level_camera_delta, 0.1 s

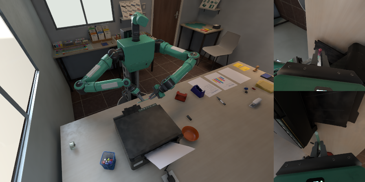R 30 773 752, 61 74 -28, -36 57 74, 7. L 106 771 779, -63 77 8, 41 42 -81, 11. Base. Camera 927, -1 67 75, 100 2 0

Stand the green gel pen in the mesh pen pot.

R503500503500498500493 L496500500499501500495 B500500500
